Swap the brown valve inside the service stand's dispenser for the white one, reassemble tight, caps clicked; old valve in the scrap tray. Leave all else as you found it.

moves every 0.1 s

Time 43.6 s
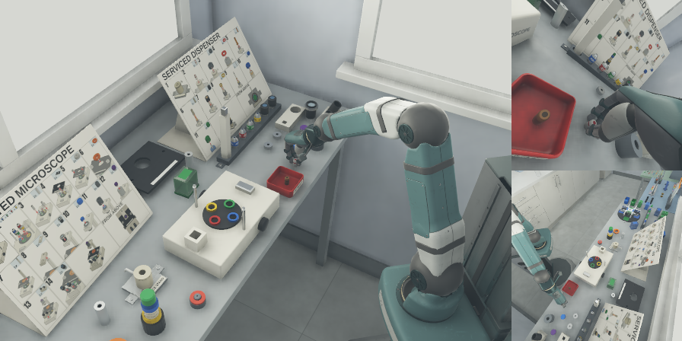C543 R531765548507599509439497579005t514537625i524558626m506556625e584663459

R500495499
R499485498t502511496m500497498
R493476493502498501500i498492497
R485472484504496502500
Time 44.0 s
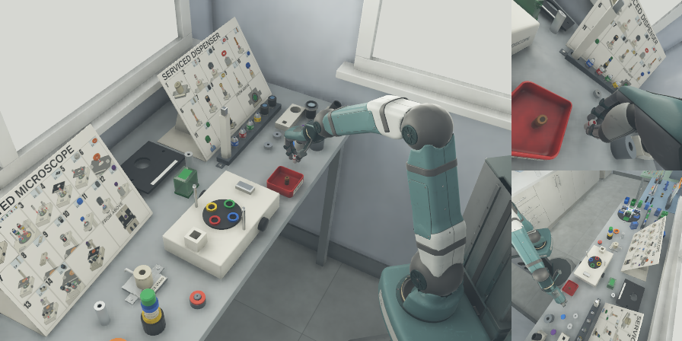C543 R530759546506599510438496579004t514538624i524558626m506556625e585662455

R478471475505494504500
R472471468506492505500
R469474464506491505500
R467476463505491505500
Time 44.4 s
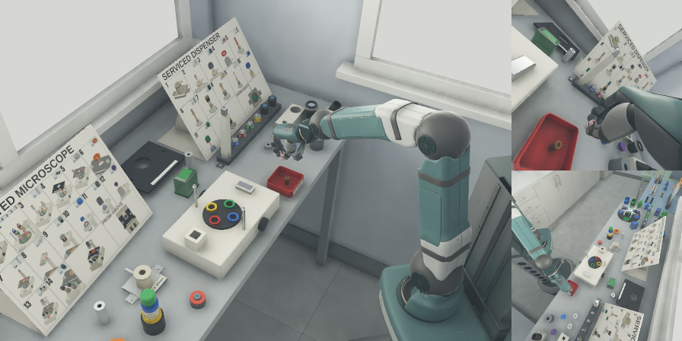C543 R519747534498598519430485570004t514538624i524558626m506556624e589658444

R466477462503491506500
R465479461501492506500
R465482460500492505500
R464486460498492505500
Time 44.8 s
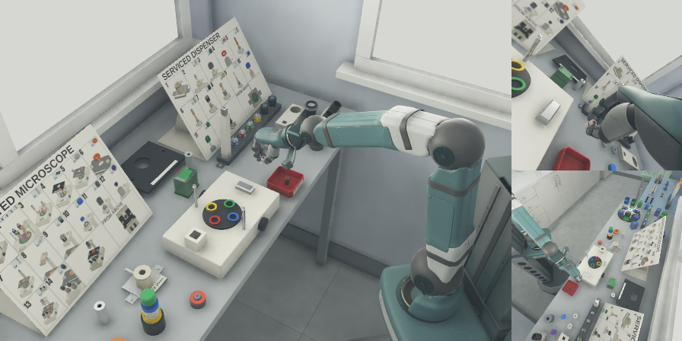C543 R504738518488597522424477561004t514538624i524558626m506556624e593656436

R463489460496493504500
R462492459494494503500
R461495459493494502500
R461499459492494501500
